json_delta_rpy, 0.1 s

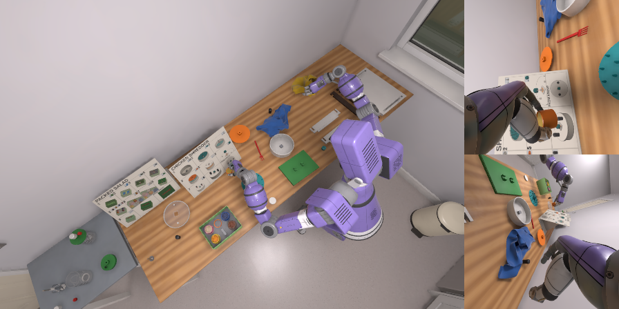R 600 -387 232, 59 -1 -81, 1 100 0, 35, tips 15 12 124, 15 81 125, 6 44 74, -10 40 66. L 578 344 167, 45 52 -73, -68 72 9, 20, tips 15 -22 124, 15 -69 125, 7 -45 62, -11 -43 56. Base. Camera 160 557 1471, 34 -21 -92, -68 -72 -9

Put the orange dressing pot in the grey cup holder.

{"left": {"grip": 0.05}, "base": {"forward": -3.9, "left": 0.1, "turn_left": 2.6}}
